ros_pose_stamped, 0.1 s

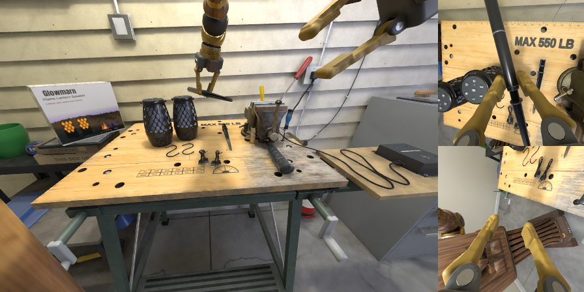R 438 104 274, -52 60 -61, 41 -45 -79, 45. L 582 489 181, 8 37 -93, 90 -42 -9, 22. Camera 159 59 251, 68 57 -46, 64 -77 -1
right_pose: {position: {x: 0.4375, y: 0.1042, z: 0.2742}, orientation: {x: -0.839, y: -0.318, z: 0.152, w: 0.414}}
right_gripper: {position: 0.0454}
left_pose: {position: {x: 0.5822, y: 0.4891, z: 0.1812}, orientation: {x: -0.831, y: -0.522, z: -0.136, w: 0.137}}
left_gripper: {position: 0.0218}

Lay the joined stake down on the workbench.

right_pose: {position: {x: 0.4375, y: 0.1041, z: 0.2742}, orientation: {x: -0.839, y: -0.319, z: 0.153, w: 0.414}}
left_pose: {position: {x: 0.5914, y: 0.5075, z: 0.1128}, orientation: {x: -0.818, y: -0.536, z: -0.119, w: 0.174}}
left_gripper: {position: 0.0011}
